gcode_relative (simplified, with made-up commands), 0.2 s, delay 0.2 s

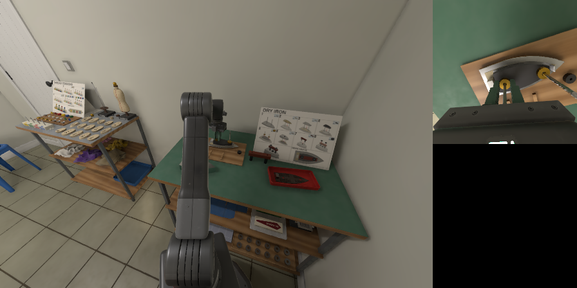R 678 -256 59, 0 0 -100, -71 -70 0, 22. Camera -84 -26 603, 77 -23 -60, -28 -96 0

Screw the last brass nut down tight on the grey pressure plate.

G91 G1 X-0.1 Y-0.1 Z0.0 A0.0 B0.0 C-24.0 S0.2
